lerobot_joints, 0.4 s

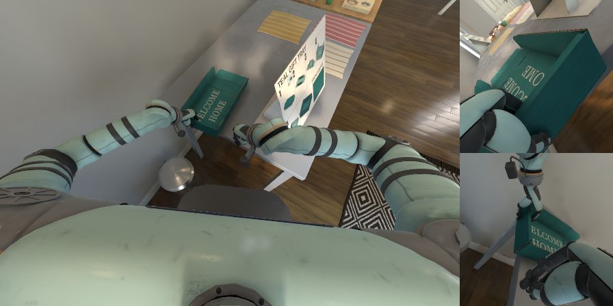R joints 50 35 -67 130 56 -96 85, 335 -2 915, -1 0 -100, 78 63 0, 0, tips 12 43 102, 21 40 104, 3 41 105. L joints 26 53 -43 108 53 -59 42, 450 210 822, 0 0 -100, -89 46 0, 3, tips 15 -34 102, 17 -50 104, 4 -49 102. Torso joints 296. Base. Head 6 63. Camera 91 7 1400, 38 4 -92, 10 -100 -1
{"right_j1.pos": 49.5, "right_j2.pos": 35.5, "right_j3.pos": -66.9, "right_j4.pos": 129.6, "right_j5.pos": 55.5, "right_j6.pos": -96.1, "right_j7.pos": 84.6, "right_grip.pos": 0, "right_thumb_x.pos": 12.2, "right_thumb_y.pos": 42.8, "right_thumb_z.pos": 101.8, "right_index_x.pos": 21.5, "right_index_y.pos": 40.0, "right_index_z.pos": 104.1, "right_middle_x.pos": 3.1, "right_middle_y.pos": 40.7, "right_middle_z.pos": 105.2, "left_j1.pos": 25.8, "left_j2.pos": 53.0, "left_j3.pos": -43.4, "left_j4.pos": 107.8, "left_j5.pos": 53.2, "left_j6.pos": -59.1, "left_j7.pos": 41.7, "left_grip.pos": 4, "left_thumb_x.pos": 15.1, "left_thumb_y.pos": -33.9, "left_thumb_z.pos": 102.3, "left_index_x.pos": 17.4, "left_index_y.pos": -50.0, "left_index_z.pos": 104.0, "left_middle_x.pos": 3.9, "left_middle_y.pos": -48.7, "left_middle_z.pos": 101.9, "t1.pos": 295.8, "forward.pos": 0.0, "left.pos": 0.0, "turn_left.pos": 0.0, "pan.pos": 5.7, "tilt.pos": 63.0}

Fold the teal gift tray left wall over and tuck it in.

{"right_j1.pos": 49.5, "right_j2.pos": 35.4, "right_j3.pos": -67.0, "right_j4.pos": 129.7, "right_j5.pos": 55.4, "right_j6.pos": -96.2, "right_j7.pos": 84.7, "right_grip.pos": 1, "right_thumb_x.pos": 8.6, "right_thumb_y.pos": 38.9, "right_thumb_z.pos": 102.9, "right_index_x.pos": 21.4, "right_index_y.pos": 41.6, "right_index_z.pos": 105.1, "right_middle_x.pos": 3.4, "right_middle_y.pos": 40.9, "right_middle_z.pos": 105.2, "left_j1.pos": 29.8, "left_j2.pos": 49.7, "left_j3.pos": -44.4, "left_j4.pos": 102.9, "left_j5.pos": 54.4, "left_j6.pos": -59.7, "left_j7.pos": 40.5, "left_grip.pos": 0, "left_thumb_x.pos": 19.2, "left_thumb_y.pos": -61.9, "left_thumb_z.pos": 85.3, "left_index_x.pos": 16.4, "left_index_y.pos": -31.0, "left_index_z.pos": 95.0, "left_middle_x.pos": 4.1, "left_middle_y.pos": -38.8, "left_middle_z.pos": 96.5, "t1.pos": 295.7, "forward.pos": 0.0, "left.pos": 0.0, "turn_left.pos": 0.0, "pan.pos": 5.7, "tilt.pos": 63.0}
